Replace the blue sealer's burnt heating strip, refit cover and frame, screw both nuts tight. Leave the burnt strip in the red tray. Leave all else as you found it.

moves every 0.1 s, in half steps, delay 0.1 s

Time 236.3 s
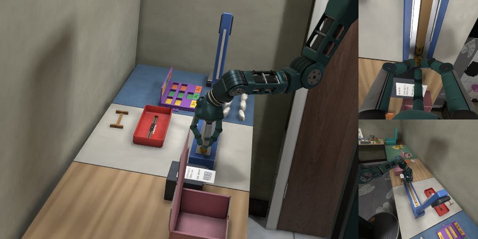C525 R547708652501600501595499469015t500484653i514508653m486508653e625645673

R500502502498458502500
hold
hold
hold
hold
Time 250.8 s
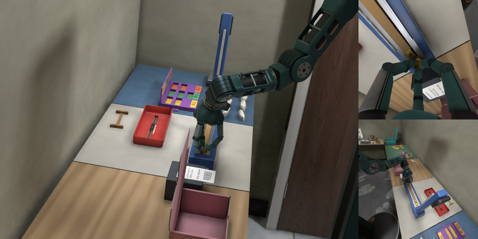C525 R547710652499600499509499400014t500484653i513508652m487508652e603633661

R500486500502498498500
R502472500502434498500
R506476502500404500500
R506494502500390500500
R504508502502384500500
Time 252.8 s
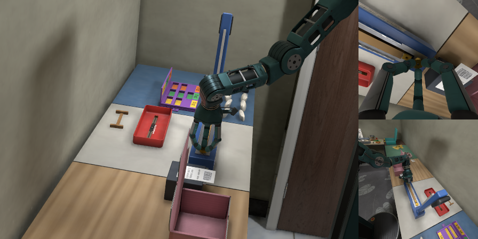C525 R547709652500600500495500400015t500484653i513508653m485509653e605634662

R506484502500398500500
R506502502500388500500i501500500
R502512502502384500500
R498514502500386502500
R498512500500390502500
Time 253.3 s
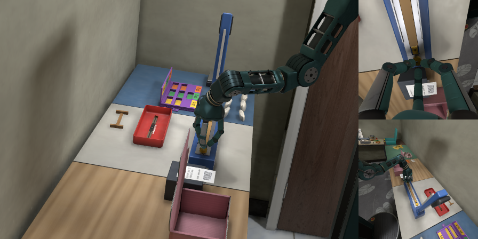C525 R547707652501600500575499434014t500484653i513508653m486508653e619643669

R500508500500402502500
R500504502500440502500
R500502502
hold
hold
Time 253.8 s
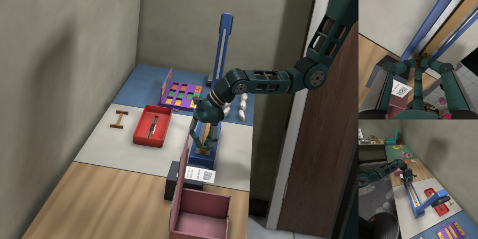C525 R547709652500600500600500496015t500484653i513508653m486508653e626646674

hold
R500516500500542498500
R502530500498582498500
R502524500500602500500
R502518500500612498500
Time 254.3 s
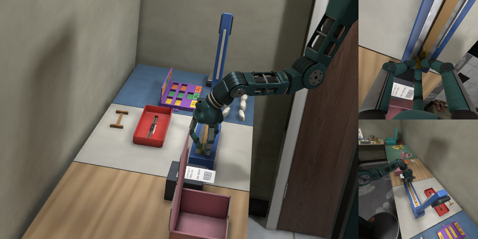C525 R547711652500600499591500458015t500485652i514508652m486508653e621644670

R500516498500618496500
R500516498502620496500
R502514498502618496500
R502512500500618498500i499499501m501499500
R500500500500566498500
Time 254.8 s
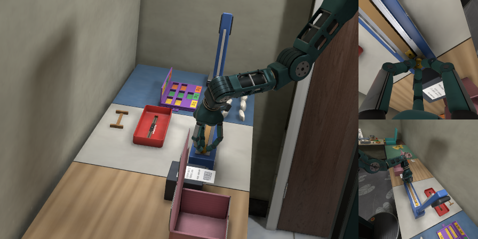C525 R547711652499600499504499400015t500485652i514508652m486508652e602632661

R500484500502484498500
R502470500500432498500t500499500i498499500
R506476500500406498500i499500500
R504496500500390500500t500500499
R502508502500384502500t500501500m499500500
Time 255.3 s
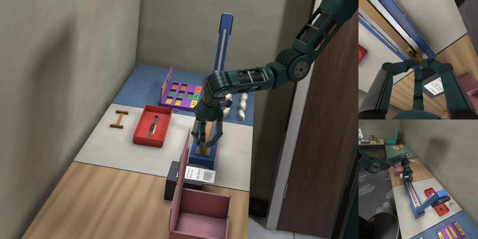C525 R547706652501600500540500408014t500484653i513507653m487507652e614640665

R500512502500384502500
R500512500500388502500
R500512500498394500500
R500514502498420502500
R500522502500462502500
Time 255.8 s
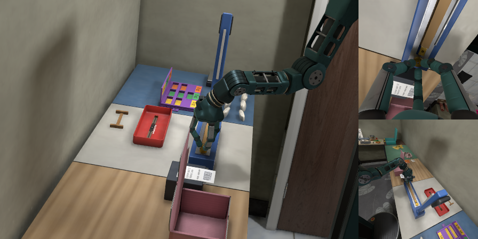C525 R547709652501600500599499487014t500485653i513507653m487508652e626646674

R500522500500512500500
R500520500500562498500
R500520498500592498500t500499500i501501501
R500518498500608498500
R500518498500618498500i502501501
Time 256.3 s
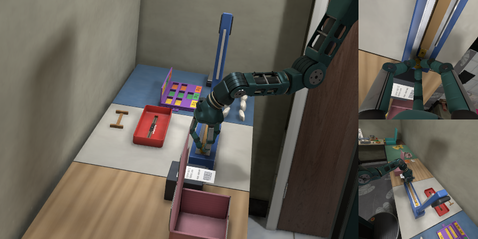C525 R547710652500600500587500450014t500485652i513507651m486508652e620643669

R500518498500622498500
R500518500500622498500i502501502m500500501
R500518500502622498500
R500514500502610498500
R500500502502566498500i502501503
